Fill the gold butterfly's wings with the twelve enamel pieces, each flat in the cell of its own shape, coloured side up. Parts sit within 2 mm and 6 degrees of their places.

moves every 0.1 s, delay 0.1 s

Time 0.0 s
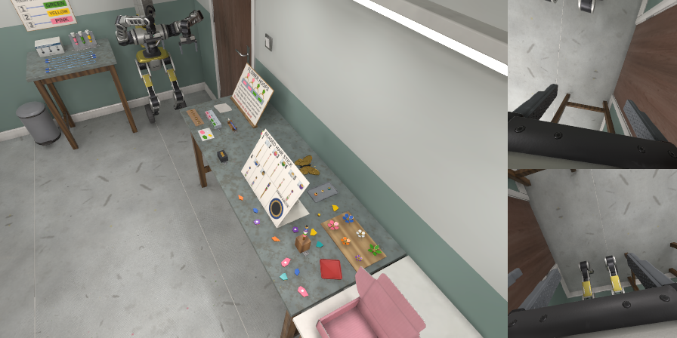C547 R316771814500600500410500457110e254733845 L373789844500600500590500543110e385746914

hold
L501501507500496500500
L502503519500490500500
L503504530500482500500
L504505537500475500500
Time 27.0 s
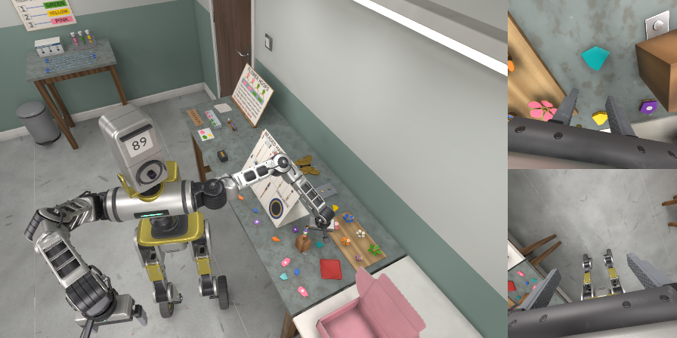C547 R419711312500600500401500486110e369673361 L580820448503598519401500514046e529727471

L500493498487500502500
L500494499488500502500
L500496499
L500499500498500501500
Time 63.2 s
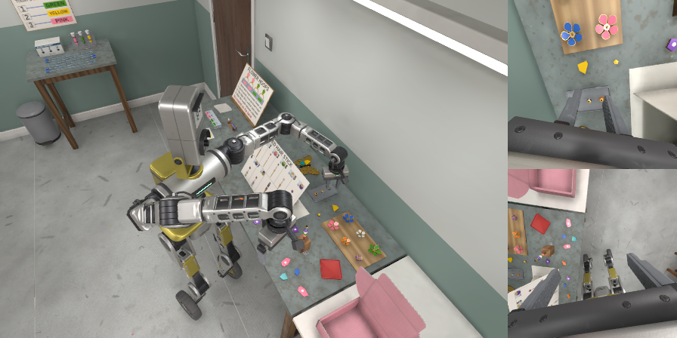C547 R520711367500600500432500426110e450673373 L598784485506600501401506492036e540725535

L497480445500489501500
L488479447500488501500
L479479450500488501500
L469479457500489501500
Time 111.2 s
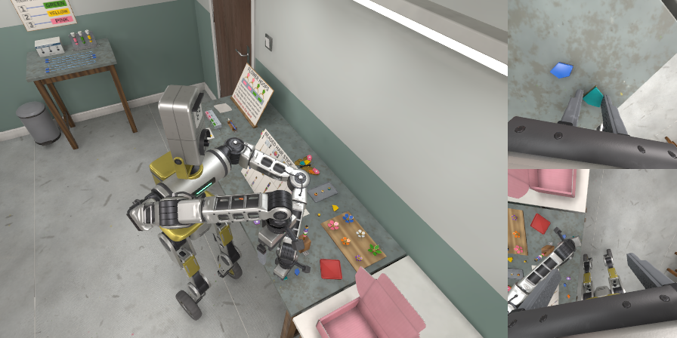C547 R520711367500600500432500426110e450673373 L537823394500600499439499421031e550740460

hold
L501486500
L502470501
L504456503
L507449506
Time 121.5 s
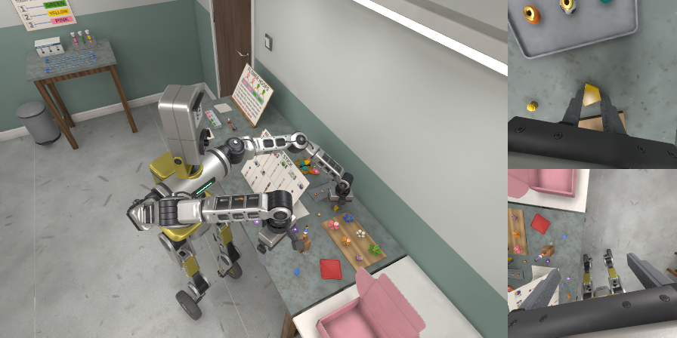C547 R520711367500600500432500426110e450673373 L610823485500600500600500501029e552734512

L497477508500508500500
L492473521499517499500
L488476533499526499500
L486483539500531499500
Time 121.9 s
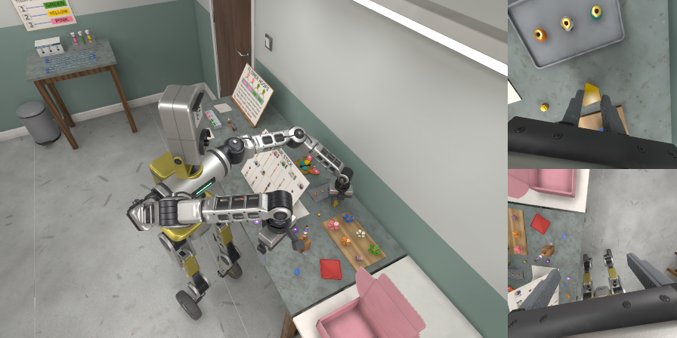C547 R520711367500600500432500426110e450673373 L608815489501600499599499487029e550729520

L486490538500532499500
L486495536499531499500
L487497536499531499500
L487499535499532499500
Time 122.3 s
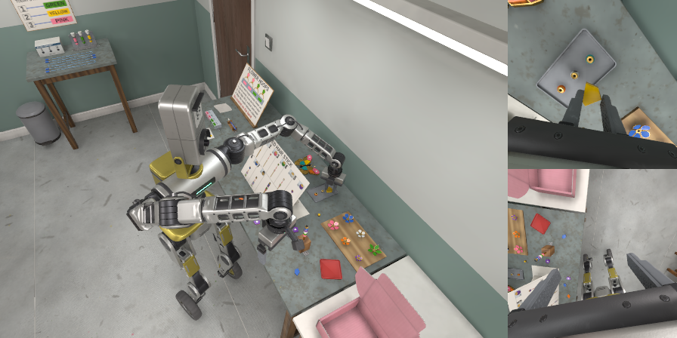C547 R520711367500600500432500426110e450673373 L602810506502600498582497443029e540726535

L487499533498532499500
L488500533498532499500e481500518
L487501534499532499500e482502515
L487502535499532500500e483501513
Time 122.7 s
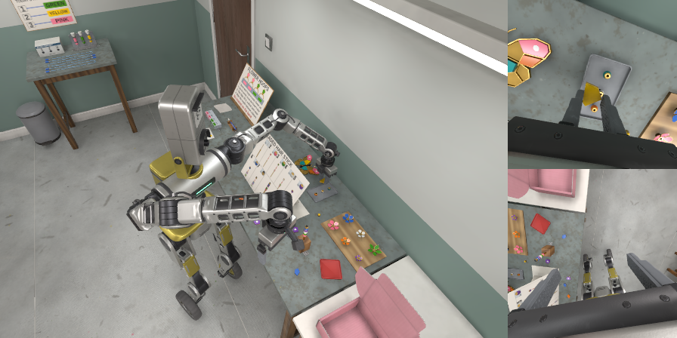C547 R520711367500600500432500427110e450673373 L596809521502600494545494411029e531726544

L487502535498532500500e485500511
L486503537498532500500e485502510
L486505539499531500500
L486509540499530500500
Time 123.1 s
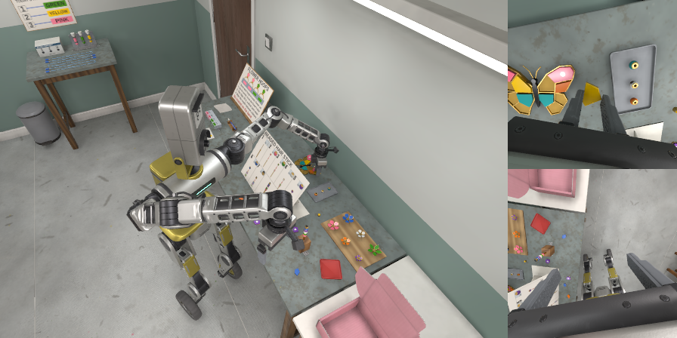C547 R520711367500600500432500426110e451673373 L589810537499600492499492400029e524726550

L487513538499527500500
L492515528499519500500
L497516517500512500500
L500510508
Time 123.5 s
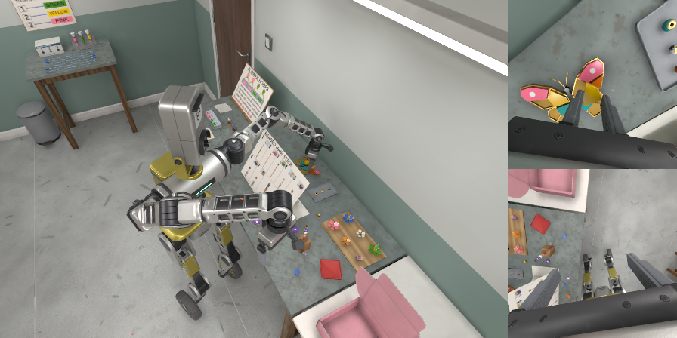C547 R520711367500600500432500426110e451673373 L584816552496599491462490408029e523727551

L500503502
L500500500500500500500
hold
hold
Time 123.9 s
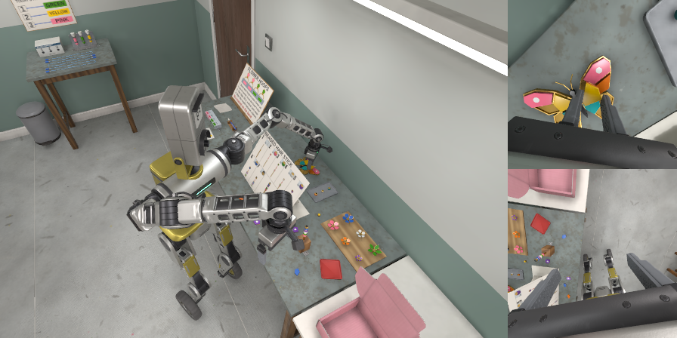C547 R520711367500600500432500426110e451673373 L584818555495600491457490410029e524727550

L499502501
L499504502
L499504502
L500504502
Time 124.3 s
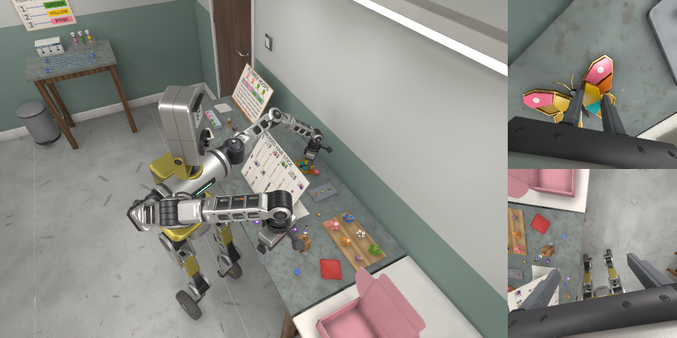C547 R520711367500600500432500426110e451673373 L583819555495599491457490410029e525728549

L500505503
L501505502e506497495
L500504502e506497496
Le503498498
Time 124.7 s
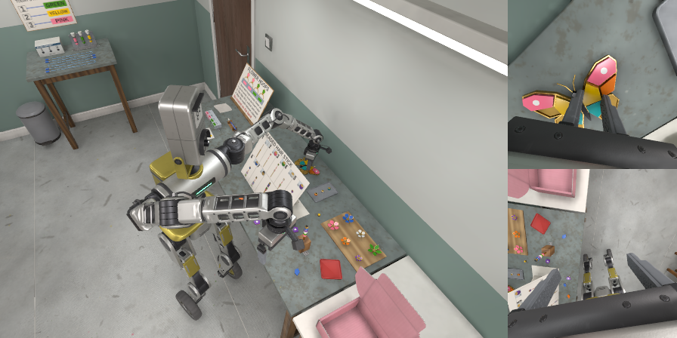C547 R520711367500600500432500426110e450673373 L583821556495599491457490410029e527727548

L500501500
hold
hold
L500500500500500500510
L500500500500500500505
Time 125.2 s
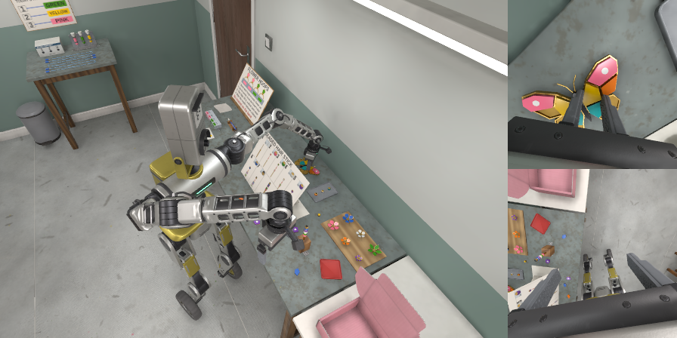C547 R520711367500600500432500426110e450673373 L583822556495599491457490410029e527727547

hold
hold
hold
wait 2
L500486499
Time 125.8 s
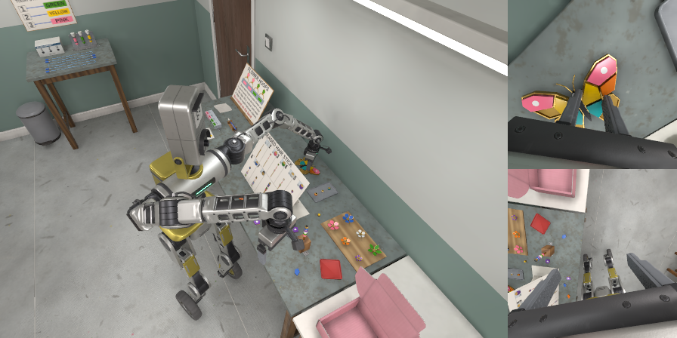C547 R520711367500600500432500426110e450673373 L583822556496600491457490410034e527727547

L500469498
L501454496
L503445493
L505441489
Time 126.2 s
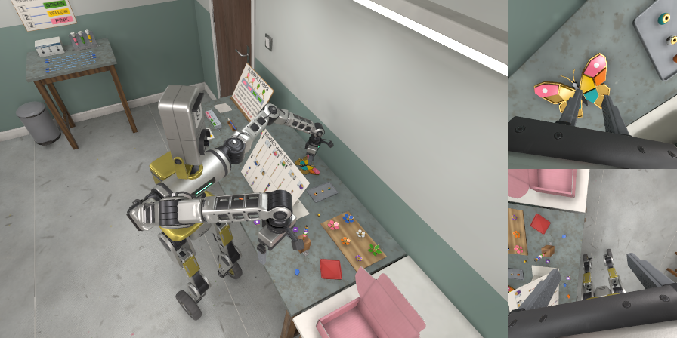C547 R520711367500600500432500426110e450673373 L584806555496600491457490410034e521724552

L507441483499501500505e494494504
L509444476e500498500
L512447471500500501500e508501495
L515451465
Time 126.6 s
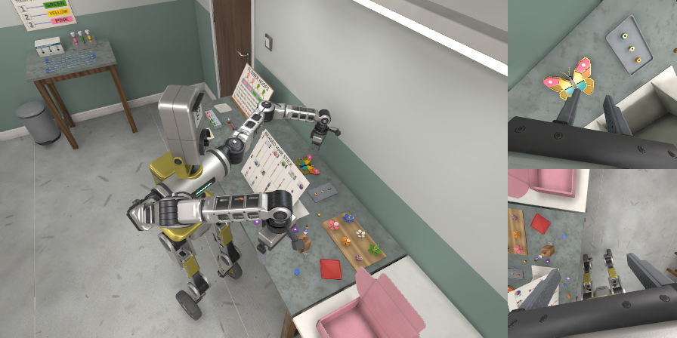C547 R520711367500600500432500426110e450673373 L587781547496600491457490410039e517721554

L517455459
L518461454
L520466450
L521470447
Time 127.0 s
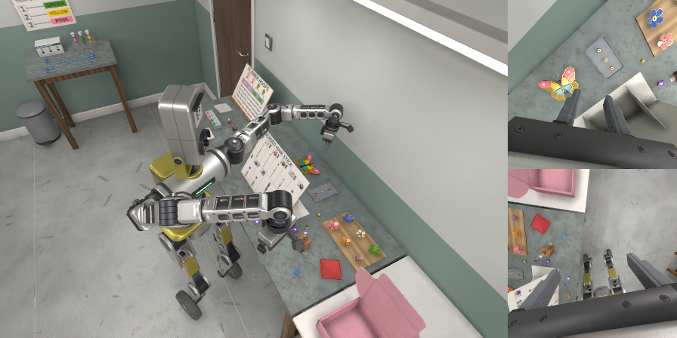C547 R520711367500600500432500426110e450673373 L595762529496600491457490410039e526722548

L521474446
L519478444
L516481443
L512483442500498499500
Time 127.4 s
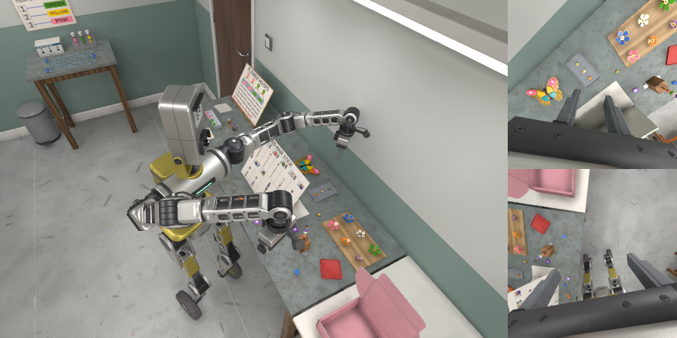C547 R520711367500600500432500426110e450673373 L604750505495599491457490410039e542722533

L508485440500495499500
L502487439501492500500
L495489439501490500500e512492468
L488492441501488499500e507490477
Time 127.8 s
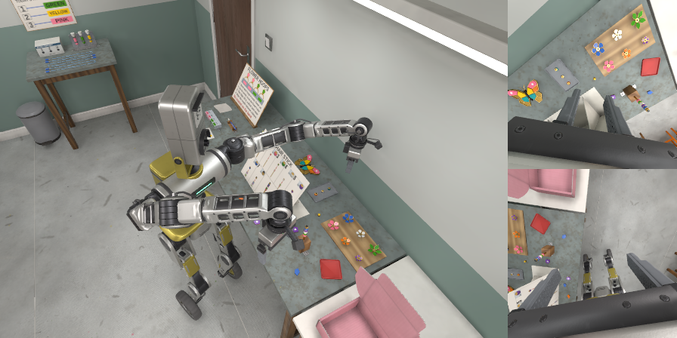C547 R520711367500600500432500426110e450673373 L607744478496600492465491407039e551721516

L481495443500486499500e506490481
L475499444500485500500e504494483
L471502446501484500500e503495483
L466504449501484500500e503495483
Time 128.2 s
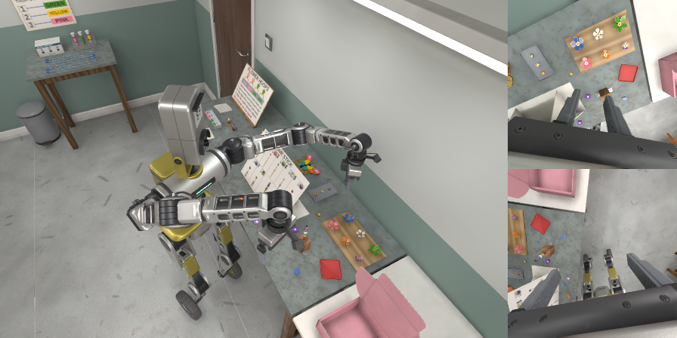C547 R520711367500600500432500426110e450673373 L598743453499600492486492401039e554717507

L462505452501483500500e503498482
L460509455501482500500e503502481
L459514457501482501500e503503478
L459518458501482501500e502504477
